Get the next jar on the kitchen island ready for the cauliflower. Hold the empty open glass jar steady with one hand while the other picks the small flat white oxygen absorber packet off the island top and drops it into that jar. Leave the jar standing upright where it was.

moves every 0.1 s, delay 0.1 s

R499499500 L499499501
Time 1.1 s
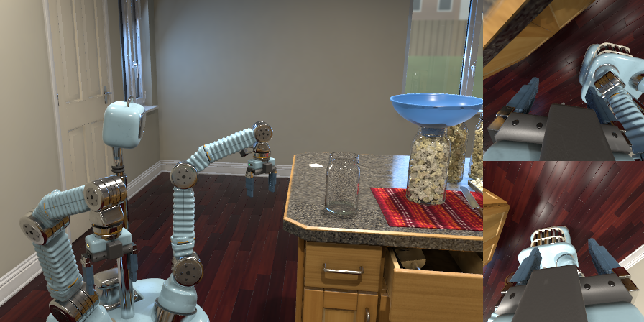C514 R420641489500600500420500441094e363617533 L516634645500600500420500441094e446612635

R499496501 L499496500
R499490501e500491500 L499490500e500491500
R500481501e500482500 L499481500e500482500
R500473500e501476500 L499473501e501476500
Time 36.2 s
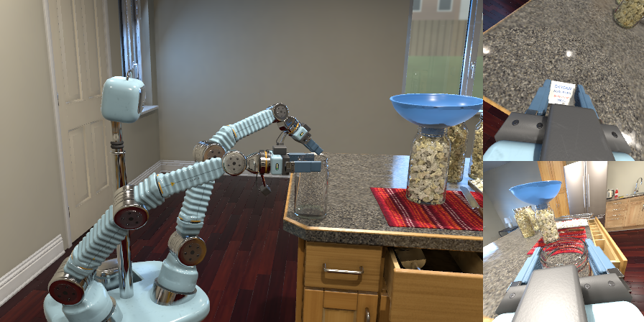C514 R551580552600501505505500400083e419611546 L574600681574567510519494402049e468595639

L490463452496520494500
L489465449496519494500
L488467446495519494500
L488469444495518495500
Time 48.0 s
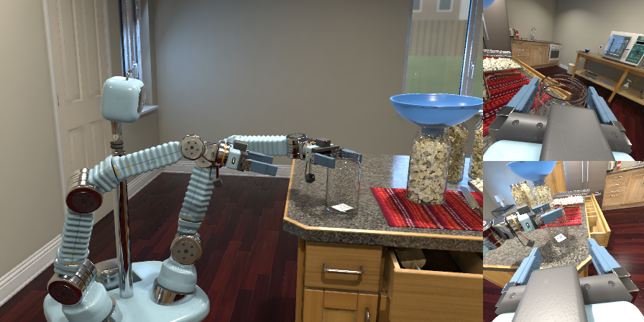C514 R521582551597524505505500400094e389597541 L572580562552500415415500448094e466594636

L478501534507500504500
L479503532510500507500
L481503530512500508500
L483503526512500507500
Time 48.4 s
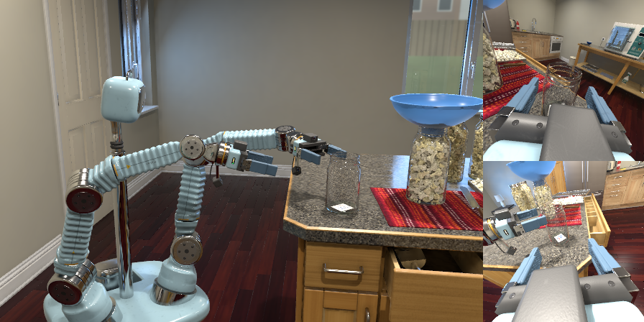C514 R521582551597524505505500400094e389597541 L564582575552513416415500448094e456592636

L487502520510500506500
L491501513507500504500
hold
hold
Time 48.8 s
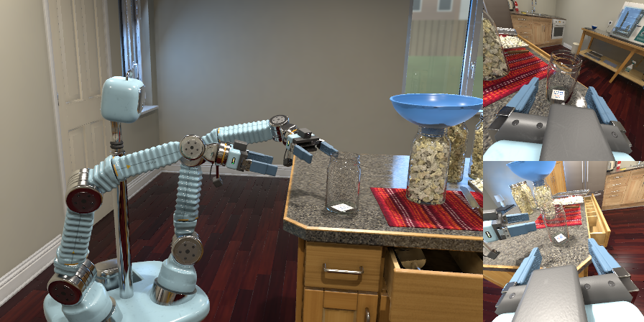C514 R521582551597524505505500400094e390597541 L560583580551524417415500448094e454592635

hold
hold
hold
hold
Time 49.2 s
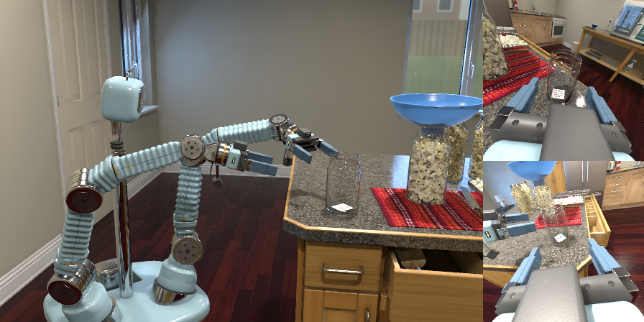C514 R521582551597524505505500400094e389597541 L560583580551525417415500448094e454592635

hold
hold
hold
hold
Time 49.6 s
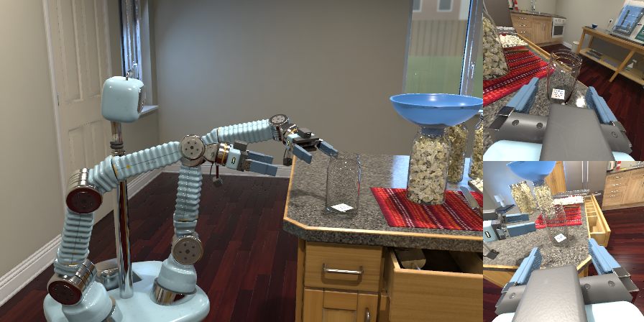C514 R521582551597524505505500400094e389597541 L560583580551525417415500448094e454592635

done
